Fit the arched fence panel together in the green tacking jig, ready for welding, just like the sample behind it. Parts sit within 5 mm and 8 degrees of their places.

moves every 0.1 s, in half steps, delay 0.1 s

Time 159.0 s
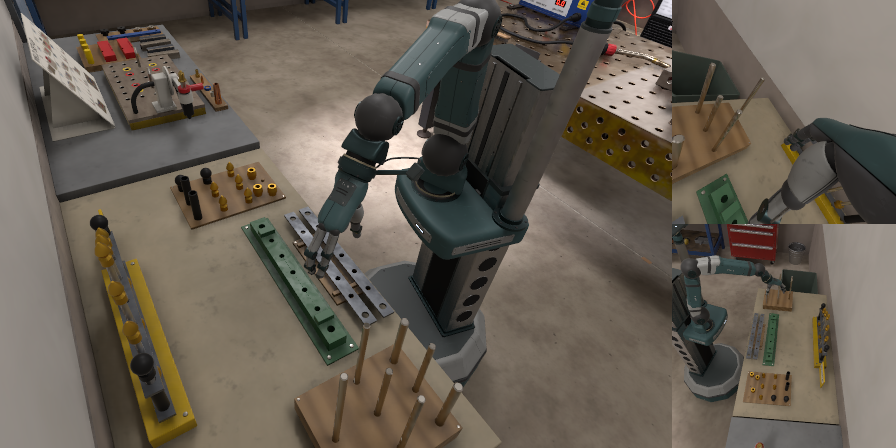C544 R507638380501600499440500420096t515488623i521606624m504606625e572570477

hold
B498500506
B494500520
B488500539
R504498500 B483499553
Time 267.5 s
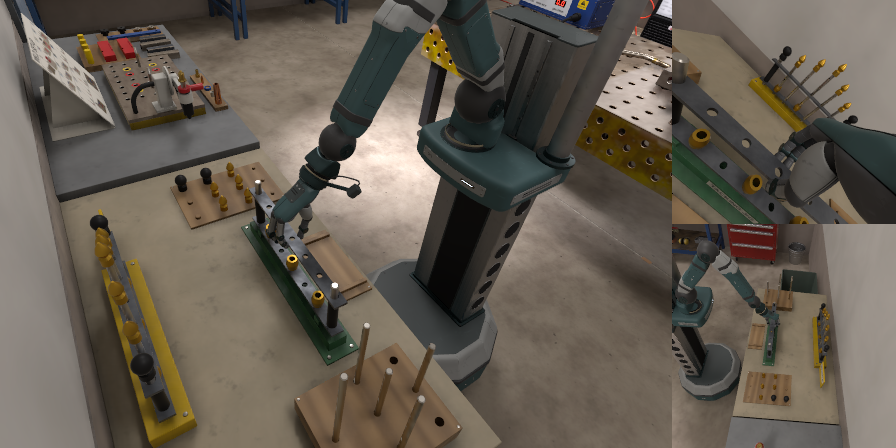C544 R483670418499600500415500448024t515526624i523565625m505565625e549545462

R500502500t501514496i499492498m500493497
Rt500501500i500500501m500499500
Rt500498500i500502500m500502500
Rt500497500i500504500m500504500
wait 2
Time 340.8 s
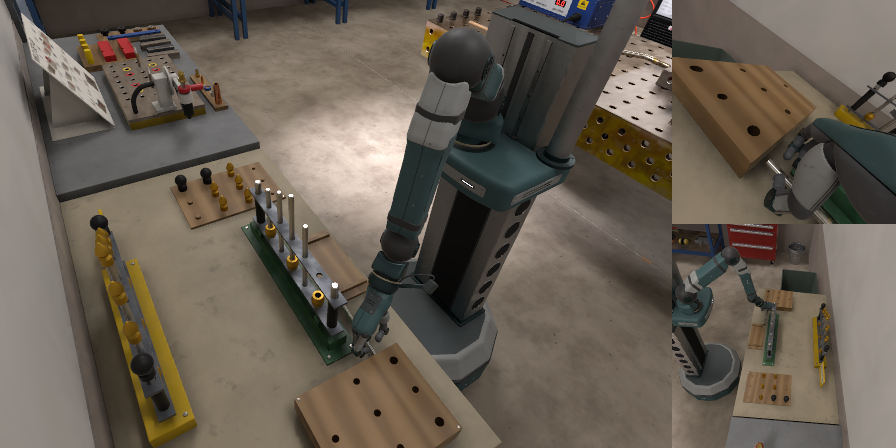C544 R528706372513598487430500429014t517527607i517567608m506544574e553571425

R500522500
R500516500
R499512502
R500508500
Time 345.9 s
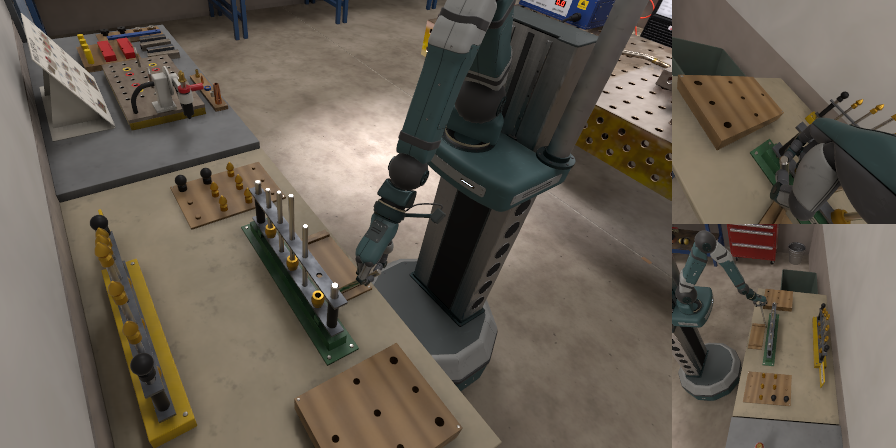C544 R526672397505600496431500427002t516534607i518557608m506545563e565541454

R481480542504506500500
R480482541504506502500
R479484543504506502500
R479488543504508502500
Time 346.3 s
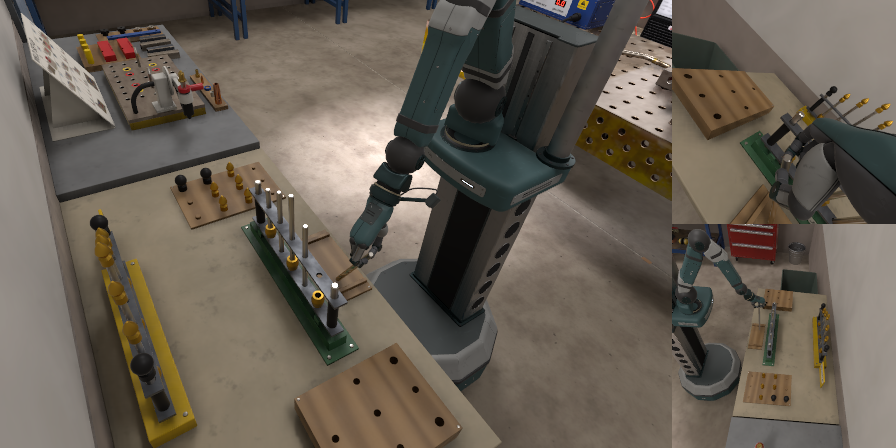C544 R523669405504600497429501430001t517534606i518557608m506545563e567538461

R477490542504508502500
R477492542504508502500
R480494537504508502500
R483494532502506501500
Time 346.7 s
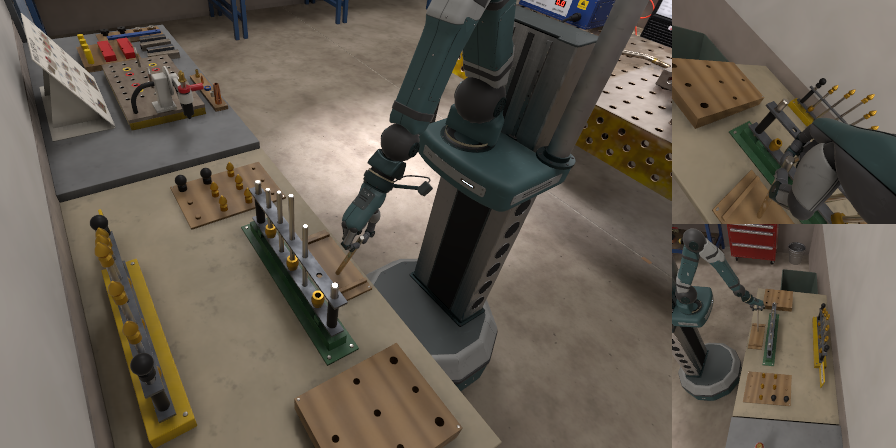C544 R518667413503600499425501434001t517534606i518556608m506545563e567537465

R486492525502506501500
R490488518t502507497
R494484511
R497478505500502500500
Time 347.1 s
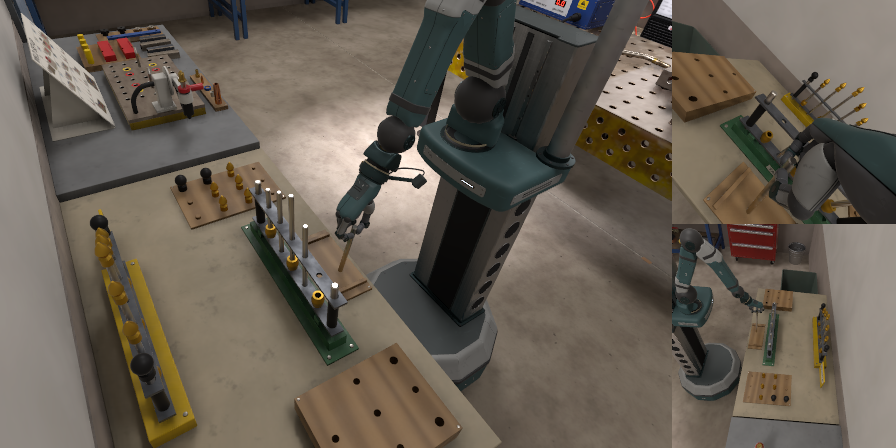C544 R516665418502600499423501437001t518534606i518556608m506545563e569536468

R497472501
R498464499
R500460500
R500462500
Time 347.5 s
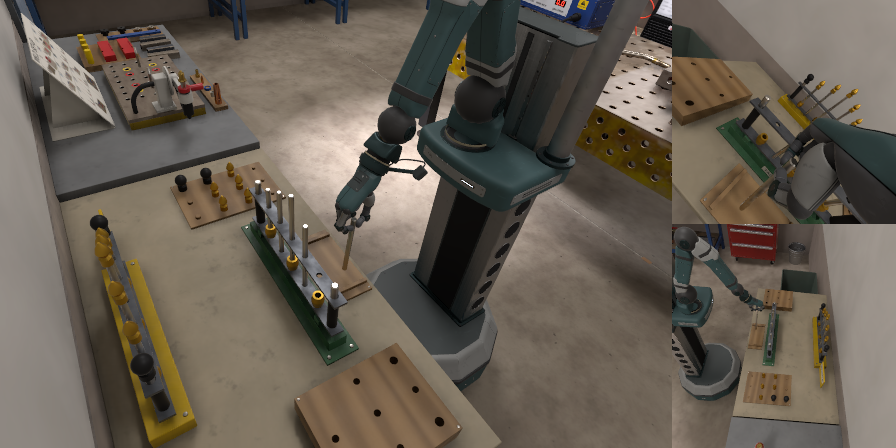C544 R516659418502600499422501437001t519534606i518556608m506545563e574533473

R499470502
R497478501
R500486500
hold
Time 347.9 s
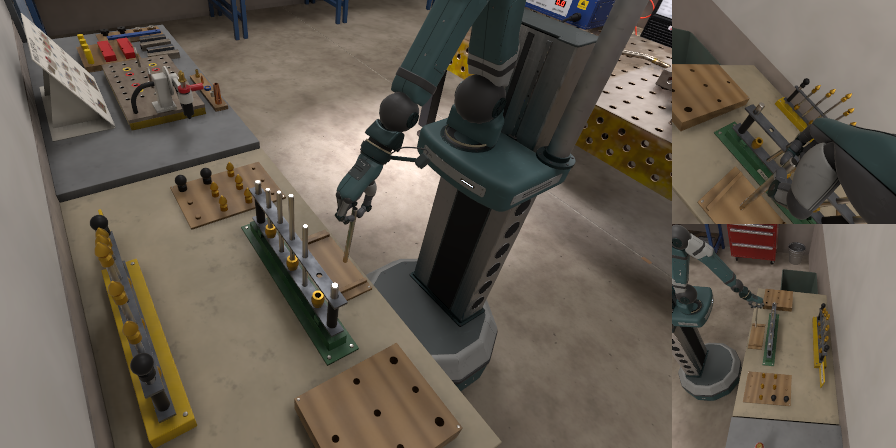C544 R516653418502600499422501437001t519534607i518556608m506545563e578532476

hold
hold
hold
R500496500
R498492499
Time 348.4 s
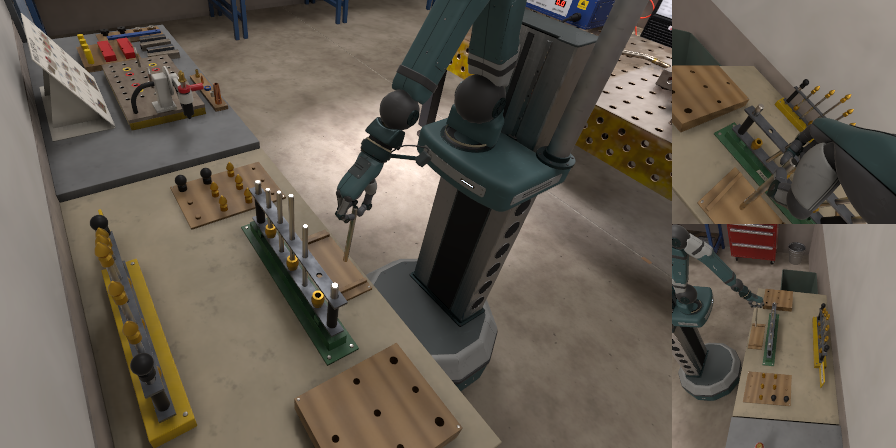C544 R516653418502600499422501437001t519534607i518556608m506545563e578532476

R496482498500502500500
R494472494498504499500
R491456488496504500500
R486442481494506499500
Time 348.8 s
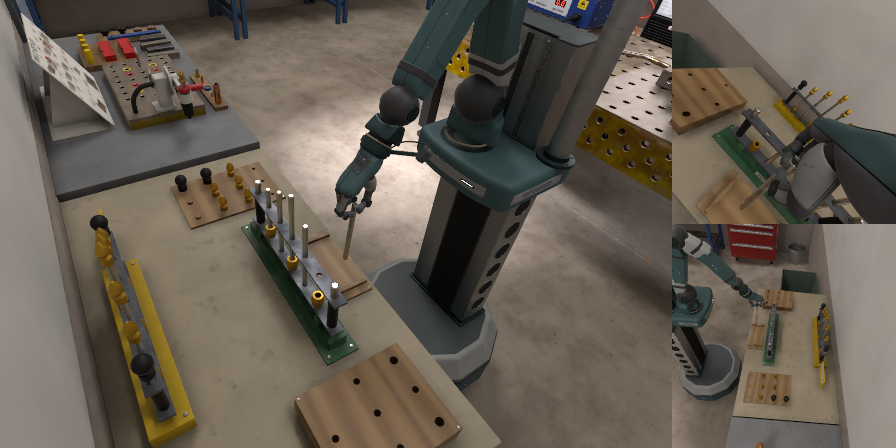C544 R515648417503600498421501439001t519534607i518556608m506545563e581532479

R480428471494506499500
R475424463492506498500
R468426455492506498500
R463434447492506498500
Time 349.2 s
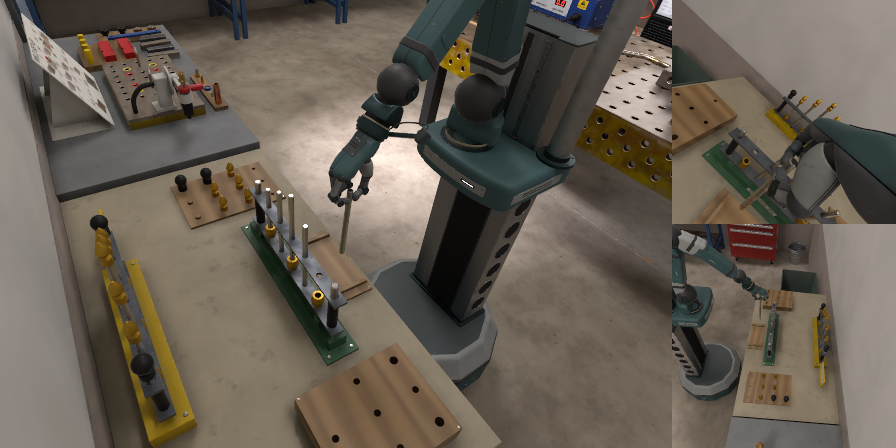C544 R511633410504600493418499442001t519534607i518556608m506545563e584531481

R462450445491506500500
R464464446491504500500
R467482452494504499500
R472498459496502500500
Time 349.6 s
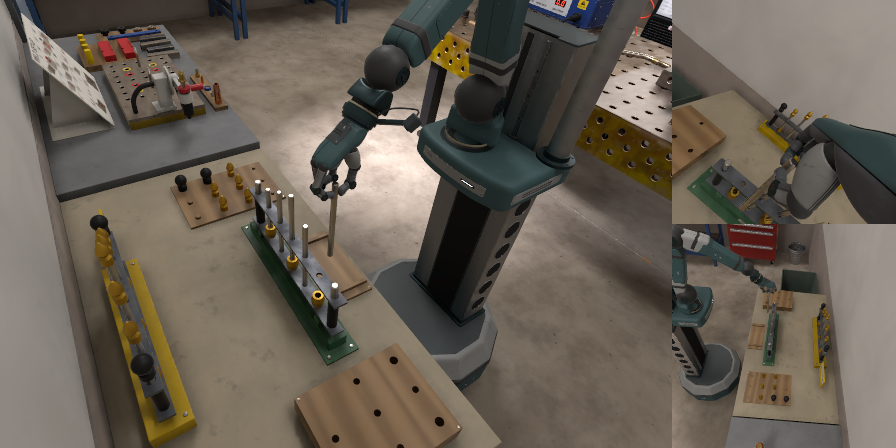C544 R503624398504599487416496445001t519534607i518556608m506545563e579532476

R480508471496502500500
R487508482
R494506490497502501500
R496504495
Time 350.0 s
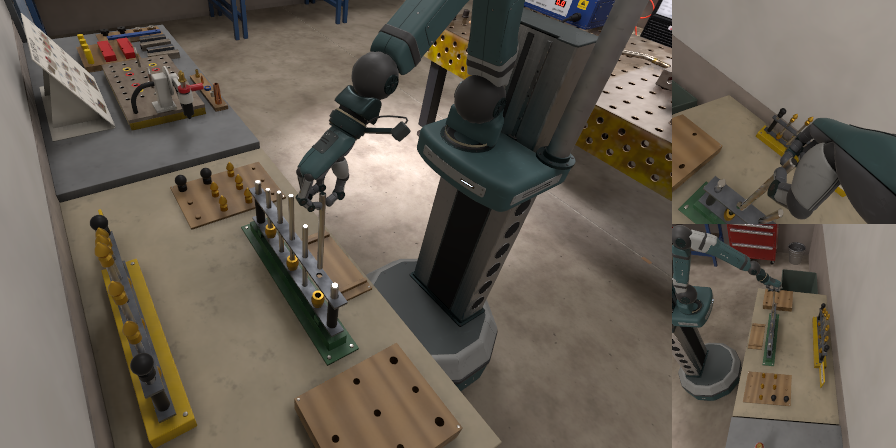C544 R499625393505599485416496447001t519534607i518556608m506545563e575533472

hold
R500500500
hold
Rt499506496i502492495
hold
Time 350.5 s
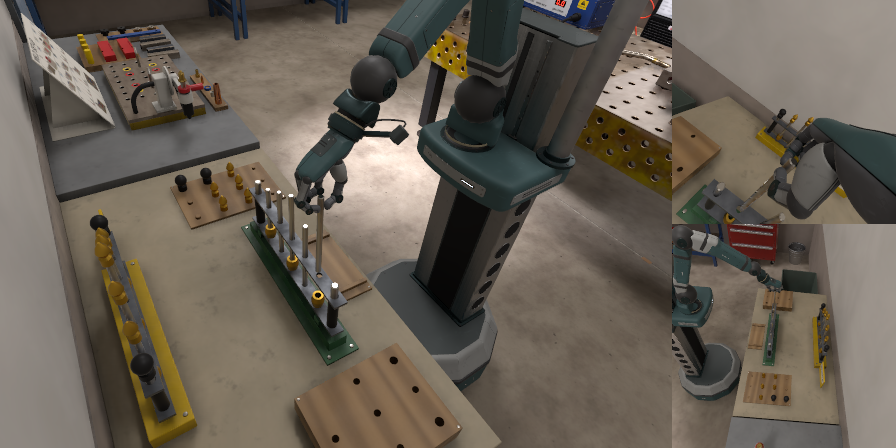C544 R498626392504599484415495447001t519534607i518556608m506545563e575534472

R503502499500500500500
R503506499
R503510499
R504510497
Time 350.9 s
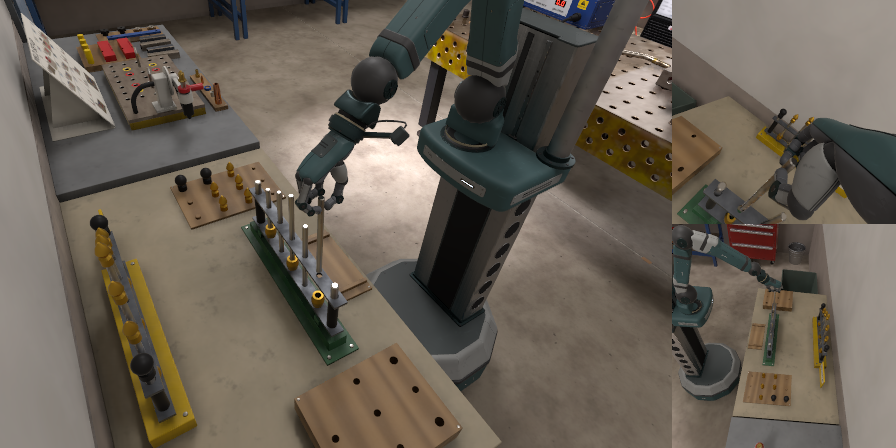C544 R499627392504599484415495447001t518534606i519556608m506545563e574534472

R501508498
R500508500
R500510500
R500510500
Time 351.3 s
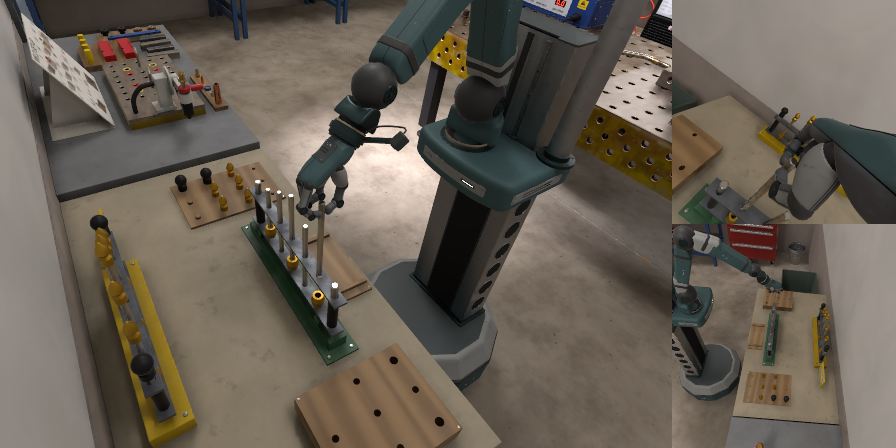C544 R499629392505599484415495447001t517534606i520556608m506545563e574534471

hold
hold
hold
R503510504499500502500
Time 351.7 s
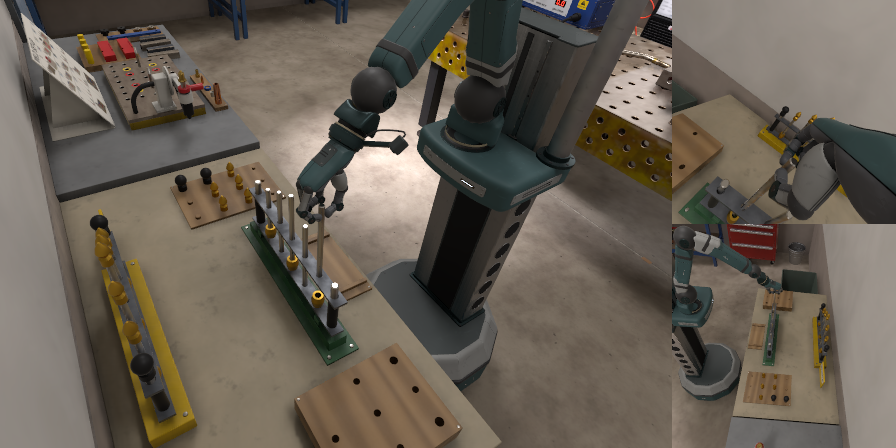C544 R499630392505599484415495447001t517534606i520556608m506545563e573534470

R503524506497502501500
R502544508495504502500
R501556507495504502500
R500560504
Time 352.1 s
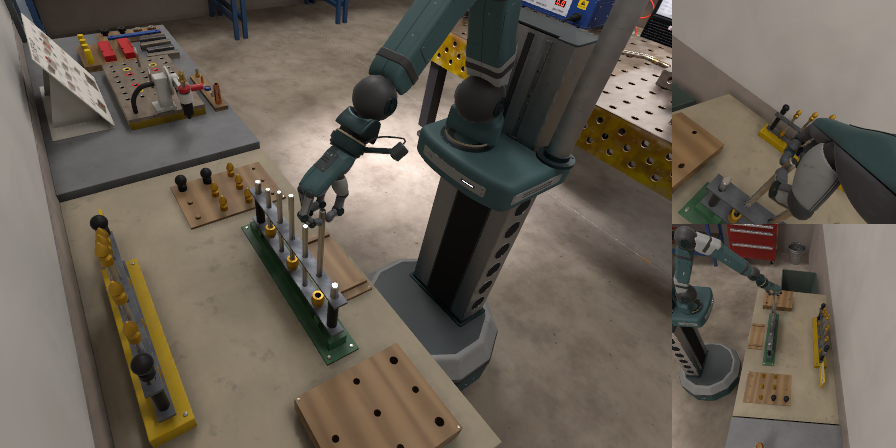C544 R499637393503598481415493448001t517534606i520556608m506545563e571535468

R499554502
R500538500
R500522500
Rt502506497
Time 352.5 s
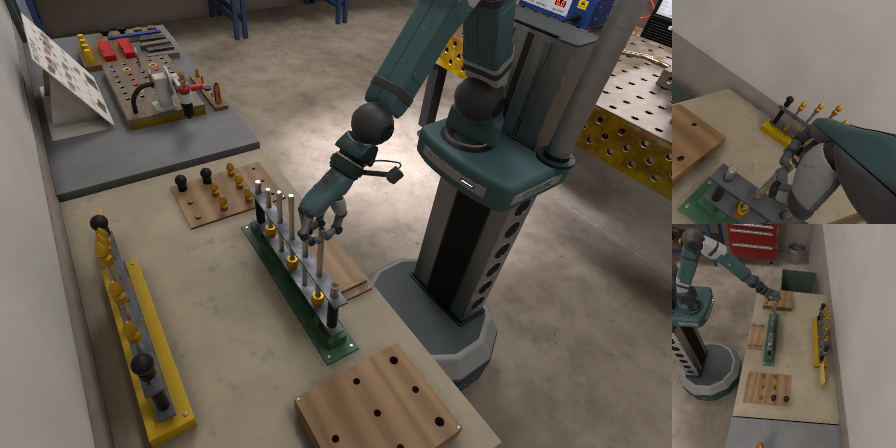C544 R499647393503598481414493449001t517534606i520556608m506545563e566537464

hold
hold
R500508500
R500518500
